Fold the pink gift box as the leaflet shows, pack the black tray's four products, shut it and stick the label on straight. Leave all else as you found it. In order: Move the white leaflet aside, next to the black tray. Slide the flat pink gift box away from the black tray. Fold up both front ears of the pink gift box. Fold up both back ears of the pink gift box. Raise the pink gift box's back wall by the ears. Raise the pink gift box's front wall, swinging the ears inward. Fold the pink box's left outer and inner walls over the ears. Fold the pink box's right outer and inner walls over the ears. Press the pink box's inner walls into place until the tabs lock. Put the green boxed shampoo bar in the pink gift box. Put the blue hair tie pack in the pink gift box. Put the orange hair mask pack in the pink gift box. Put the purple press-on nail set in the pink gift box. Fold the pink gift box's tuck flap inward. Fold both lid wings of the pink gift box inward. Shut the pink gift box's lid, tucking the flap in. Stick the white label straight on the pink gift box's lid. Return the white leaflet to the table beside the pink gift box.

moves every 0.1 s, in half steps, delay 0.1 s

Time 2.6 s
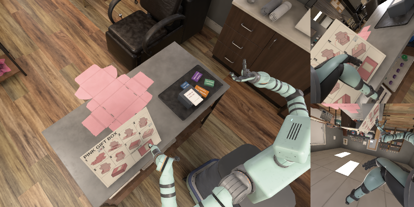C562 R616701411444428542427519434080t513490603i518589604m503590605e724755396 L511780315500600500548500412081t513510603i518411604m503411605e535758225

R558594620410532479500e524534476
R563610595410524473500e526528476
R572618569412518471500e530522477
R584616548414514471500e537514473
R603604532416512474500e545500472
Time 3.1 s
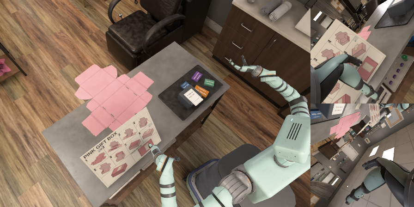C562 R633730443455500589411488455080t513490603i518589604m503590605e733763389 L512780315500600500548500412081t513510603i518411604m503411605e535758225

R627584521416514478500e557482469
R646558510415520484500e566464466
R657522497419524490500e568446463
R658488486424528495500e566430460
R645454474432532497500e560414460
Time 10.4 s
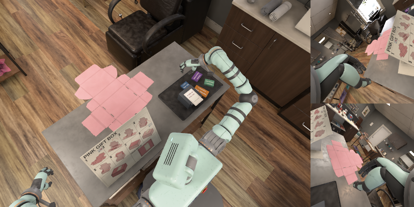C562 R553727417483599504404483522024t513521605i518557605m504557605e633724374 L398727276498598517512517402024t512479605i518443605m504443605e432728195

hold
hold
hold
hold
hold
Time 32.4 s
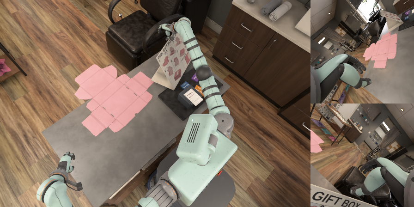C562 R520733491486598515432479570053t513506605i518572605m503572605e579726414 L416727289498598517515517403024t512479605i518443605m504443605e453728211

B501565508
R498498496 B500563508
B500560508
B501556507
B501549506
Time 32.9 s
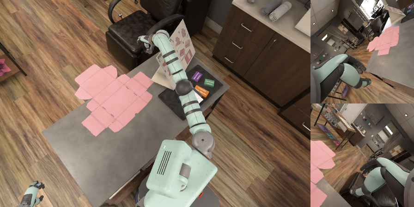C562 R488733465485598515430479568053t513506605i518572605m503572605e550726390 L390727260497598517517518403024t512479605i518443605m504443605e430728183

B500541505
B500530504
B500519502
B500508501
hold
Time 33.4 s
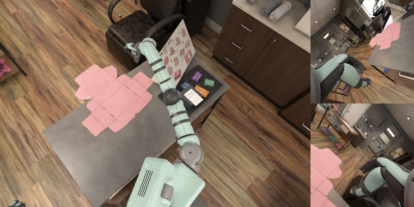C562 R473732452485598515429479567053t513506605i518572605m503572605e534726376 L378727246497598517519518403024t512479605i518443605m504443605e417728167

hold
hold
hold
hold
hold
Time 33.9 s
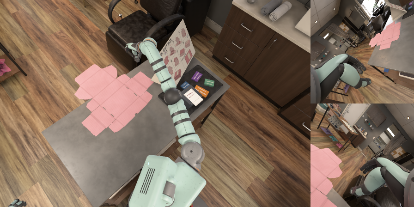C562 R474733453485598514429479567053t513506605i518572605m503572605e533726376 L378727246497598517519517403024t512479605i518443605m504443605e417728167

hold
hold
hold
Le496508504
Le489514511
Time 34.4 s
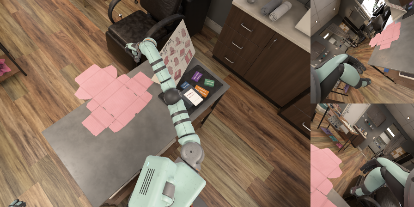C562 R474733453485598514429479567053t513506605i518572605m503572605e533726376 L378727246497598517519517403024t512479605i518443605m504443605e417728167

R500502496502500500500t500502500i500498500m500498500 L504500502t500496500i500502500m500502500e489518511
R489538493513494493500t500507500i500492500m500492500 L521514532498504502500t500493500i500504500m500505500e486512515
R477578486523488486500t500511500i500488500m500488500 L542530566496510504500i500505500e488494515
R482600476527484487500t500511500i500488500m500488500 L552540586496512504500t500495500i500505500m500505500e488478519
R495604467529480489500t500511500i500488500m500488500 L554542588496512504500t500499499i500501500m499500500e483476526
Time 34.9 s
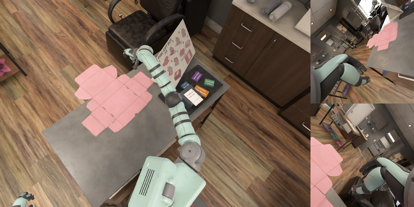C562 R470745451490596526424476560037t513513605i518563605m503564605e536736377 L384732256496599515514515402014t512473605i518446605m504447605e414731170

R510598457527476489500t500511500i500488500m500488500 L554540586496512504500t501492498i500504499m500502500e474488538
R523592446523472490500t500511500i500495500m500495500 L554540584498512502500t500499500i500501500e460512556
R532586441517468490500t500504500i500495500m500495500 L552542584498512502500t501495499i500504499e455536570
R538578439513466489500t500504500 L552540588498512504500t501489496i499508497m500504498e453544588
R542568440509466489500t500505498i500494499m500496499 L554540588498512504500t500502500i500500501m500501500
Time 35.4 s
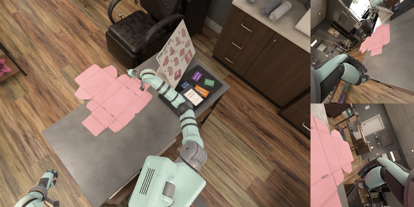C562 R474769440491589544410474536013t513526605i518552606m503552605e555761375 L396743277495599511504511401007t513469604i518450605m503449605e406730183

R544560444503466486500t500502500i500499500m500499500 L554542588498512504500i500498501
R543546448500464484500t500501500 L552542588496512504500
R539536454494464483500 L552542586496512504500
R532526461490468483500i500501500 L552542586498510504500t500502501
R527518469486468483500 L552542586498510504500
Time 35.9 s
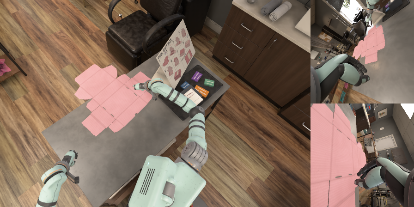C562 R485786424489590542401487501009t513528605i518550606m503550605e573766371 L411756304492599507491506401008t513471604i518450605m503450605e398740208

R523510474484470482500 L550542585498512504500e508538603
R518504480482472480500 L550542585496512504500e516538602
R512500483480472480500 L552542586496512504500
R509500487478474482500 L552542586498512504500
R505518490481480484500 L550542583498512504500
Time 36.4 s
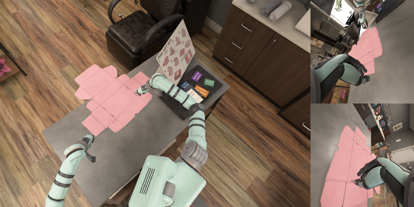C562 R490789418495596527403501477009t513528605i518550605m503550606e573760373 L423767326490599503482501402009t513472605i518450605m503450605e401748236

R503542492485486488500 L550542583498510504500
R501550494491492493500 L552542586498510504500
R500546496 L552542586498512502500
R500526496 L550544583498512502500
L548546579498512504500
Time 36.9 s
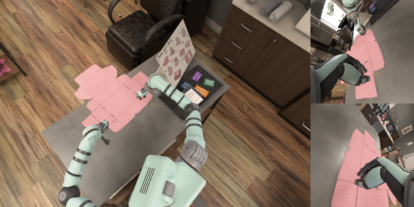C562 R491800416501599515407507465009t513528605i518550605m503550606e566762373 L437780350487599500471496404009t513472605i518450605m503450605e413753260

R500496496 L541560568498510504500
L531574551500506502500
L518568526
L505554507502502500500
L500530498
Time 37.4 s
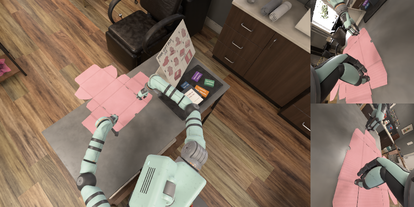C562 R491801416501599515407507465009t513528605i518550605m503550606e566763373 L447798367485599498464493407009t513472605i518450605m503450605e428758275

L500508496
hold
hold
hold
hold
hold
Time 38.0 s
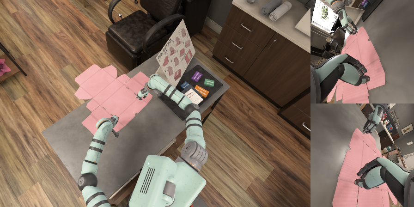C562 R491801416501599515407507465009t513528605i518550605m503550606e566763373 L447801367485599499463493407009t513472605i518450605m503450605e429760274

hold
L499496494
R496496496 L497496494
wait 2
R500500498 L500500496
R502518496 L501518494
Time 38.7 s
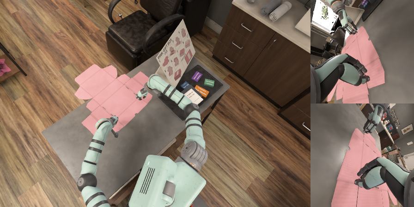C562 R490801416501599515407507465009t513528605i518550605m503550606e566763373 L446801366485599499463493407009t513472605i518450605m503450605e428760274

R503536494 L503536494
R500534496 L501536494
R500522496 L499526494
R499510490 L499512490500498502500
R498504484 L496504481e491500493
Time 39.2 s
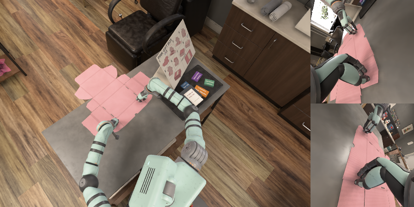C562 R490808416501599515407506465009t513528605i518550605m503550606e565767372 L446808366485599499463493407009t513472605i518450605m503450605e430764273

R495504471 L491504471498500500500e478504482
R492504459 L488506459e471512469
R487502444i501506502 L483506444
R484502434 L480506434498502502500i501502500
R484502422i501508503 L477504423
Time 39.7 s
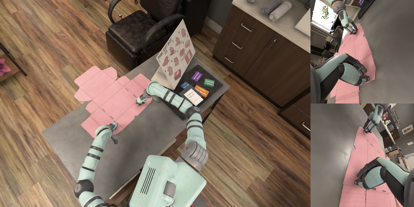C562 R489809409501599516406506465007t513528605i517545604m503550605e569768371 L445808359485599499464494407010t513472605i517449605m503450605e423765266

R480502414i501509503 L476504413498502500500
R479502407500502500500i501510503 L475506407i500502500
R478502401i501511503e503520488 L473504403
R478504395i501511503 L472504399
R476504395498502498500i501512503 L472504397496502502500
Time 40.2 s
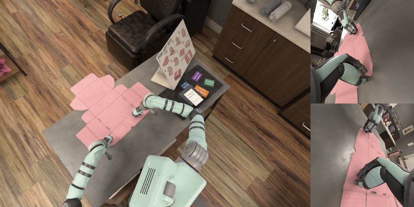C562 R484809387501599516406507466007t513528605i518546604m503550606e573771368 L439808338485599500463494407009t513472605i518450605m503450605e411769245

R476504395 L472504399
R478504397i501512503 L474504401498502500500
R479504404498500500500i501513503e473530487 L475504405
R479504409 L477504411498502500500
R482504418500502500500i501513503 L478504419i500499500
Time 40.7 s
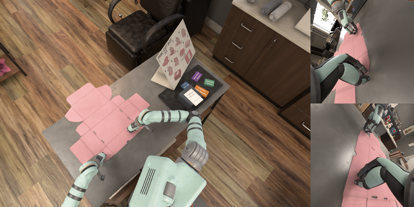C562 R477808358502599516406507468008t513528605i517548605m503550606e569776366 L432808309484599500461494408009t513472605i518451605m503450605e404766219

R485506428 L481504430
R488506439i502513503 L484500442
R491506451i502513502 L488498455498502500500
R493506465i502512502 L493498469
R498502478t500498500i502513502m500502500 L496494481
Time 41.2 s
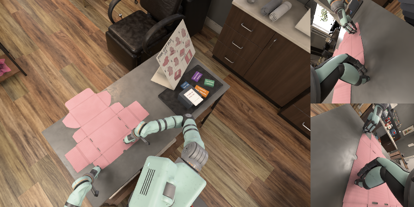C562 R473808341501599516405507469009t513528605i517550606m503550606e561781364 L427809293484599500461494408009t513472605i518450605m503450605e404761201

R505476492496496504500t500493500i502519501m500508500 L495470489506502497500
R510452505493492509500t500492500i501519500e517484510 L493446491515506491500t500502500i500497500m500497500
R517456514490490517500t500494500i499503499 L493456489521510486500t500508500i500492500m500492500
R522478520488486523500i499492499 L493478489526512484500
R524492524485484525500i499489499 L491490491528512483500t500506500e520512456
